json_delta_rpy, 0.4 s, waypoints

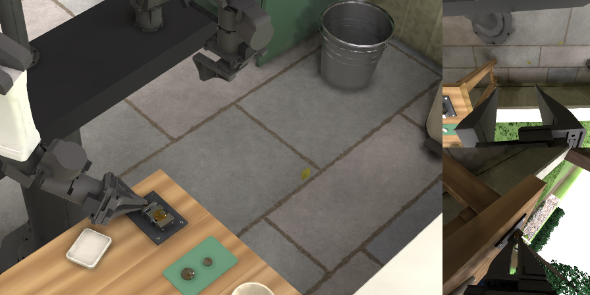R 423 -67 19, 75 52 -41, 2 59 80, 9. L 326 245 122, 2 1 -100, -3 100 1, 75. Camera 1106 -651 1195, -43 51 -75, 73 68 5

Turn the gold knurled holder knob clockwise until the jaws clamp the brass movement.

{"right": {"position": {"x": -0.7, "y": -0.2, "z": 0.5}, "rotation": {"roll": 6.2, "pitch": -0.3, "yaw": 0.0}, "grip": 0.32}, "left": {"position": {"x": -0.1, "y": 0.0, "z": 0.1}, "rotation": {"roll": 0.0, "pitch": -0.1, "yaw": 0.1}}}
